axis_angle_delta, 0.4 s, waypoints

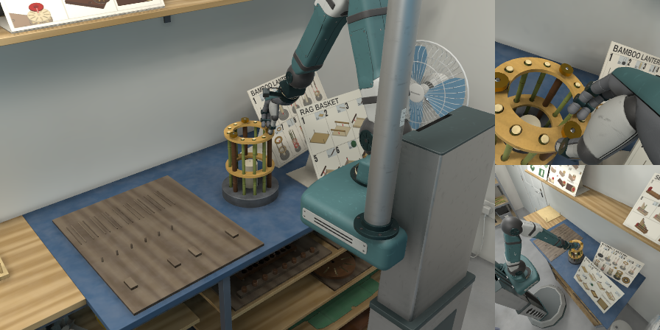R 524 -67 1102, 9 18 -98, 89 -45 0, 36, tips 16 22 124, 24 72 125, 7 74 125. Base. Camera -541 906 1764, 67 -56 -48, -65 -76 -2

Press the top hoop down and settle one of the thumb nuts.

position: 0.0 0.0 0.0; rotation: -0.58 -0.01 0.82 1.2; gripper: 3.3; thumb: 0.0 0.0 0.0; index: 0.0 -0.1 0.0; middle: 0.0 -0.3 0.1
base: 0.0 0.0 0.0
